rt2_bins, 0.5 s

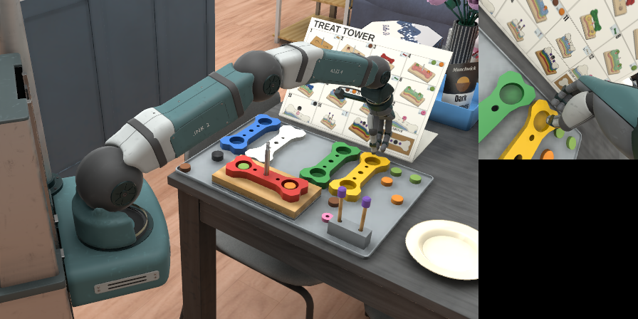R 764 216 55, -11 -24 -96, 82 53 -23, 21, tips 15 28 125, 24 65 125, 7 65 125. Base. Camera -29 -864 834, 30 79 -54, 94 -35 2

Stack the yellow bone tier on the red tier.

0 131 129 124 126 130 128 199 128 128 128 128 128 128 128 128 128 128 128 128
